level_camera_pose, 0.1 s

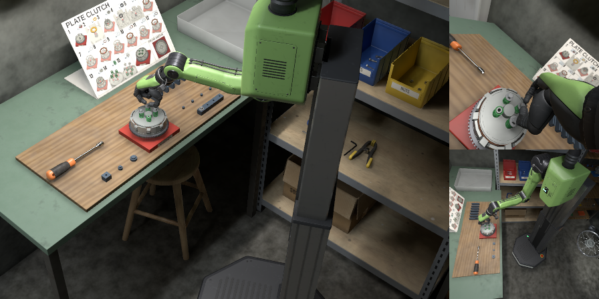R -210 1353 1636, 0 100 0, -88 0 47, 2, tips 19 34 106, 19 58 107, 6 44 69, -10 41 62. Base. Camera 2317, 3 69 73, 100 -4 0
R448838659500600500412500547002t500500500i500500500m500500500r500500500 B500500500

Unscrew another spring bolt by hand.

R448838659500600500412500547000t498508498i501491498m500500499r500500499
